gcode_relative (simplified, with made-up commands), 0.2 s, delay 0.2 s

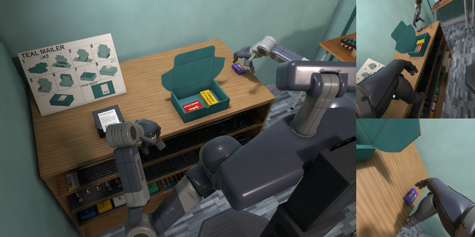R 665 -301 927, 12 -28 -95, 95 32 2, 96, tips 15 -12 123, 24 105 124, 6 106 125, -10 40 66, -22 39 60. L 310 345 1039, 6 -6 -100, -70 71 -9, 59, tips 15 -10 124, 24 -84 125, 7 -84 125, -10 -40 67, -21 -38 59. Base. Camera -267 511 1839, 60 -28 -75, -41 -91 1

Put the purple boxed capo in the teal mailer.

T1 G91 G1 X31.9 Y-14.0 Z-5.0 A0.6 B0.7 C-8.1 S96.0
T2 G91 G1 X0.0 Y0.0 Z0.0 A0.0 B0.0 C0.0 S59.1
